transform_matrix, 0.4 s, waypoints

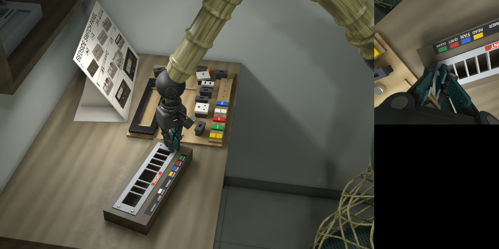R 697 -383 845, 1 0 -100, 99 15 1, 7. Base. Camera 1052 649 1868, -28 -70 -65, -93 36 0
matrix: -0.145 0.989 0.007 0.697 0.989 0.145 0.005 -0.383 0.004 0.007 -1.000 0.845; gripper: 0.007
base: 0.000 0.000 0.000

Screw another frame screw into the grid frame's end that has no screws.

matrix: 0.673 0.740 0.003 0.691 0.740 -0.673 0.003 -0.381 0.004 0.000 -1.000 0.844; gripper: 0.000
